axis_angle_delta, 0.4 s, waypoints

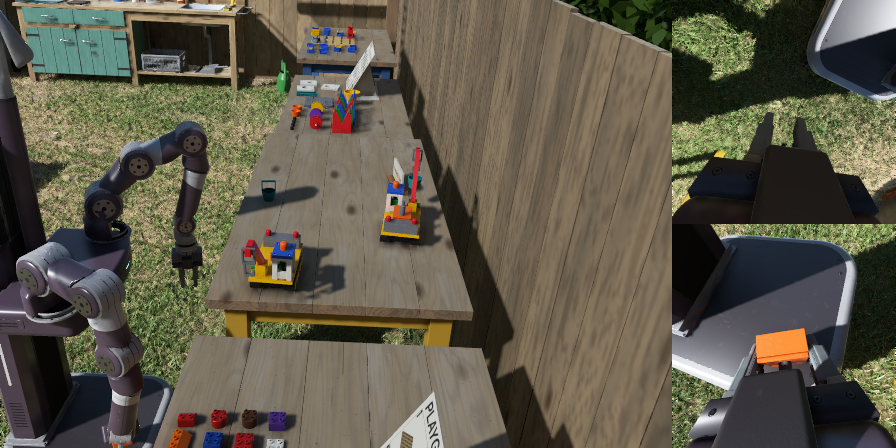R 132 -110 301, -31 65 -70, 90 43 -1, 60. L 269 266 582, -1 0 -100, -98 -22 1, 30. Base. Camera 731 -1386 1677, 1 89 -46, 100 1 4

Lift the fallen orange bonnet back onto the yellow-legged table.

right position: 0.1 -0.1 0.5; rotation: 0.79 -0.61 -0.04 0.4; gripper: 7.2
left position: 0.0 0.0 0.0
base: 0.0 0.0 0.0
